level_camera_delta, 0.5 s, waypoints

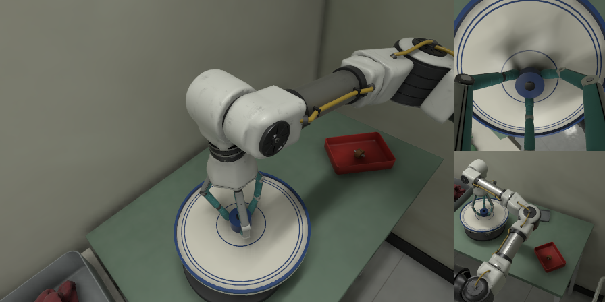R -32 529 324, 1 100 0, 96 -1 -29, 39, tips 0 -25 199, 22 14 199, -24 14 200. Base. Camera 667, -8 71 70, 99 11 0

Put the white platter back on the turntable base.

R478512495500500501485t500521494i474485490m527482490 B500500500
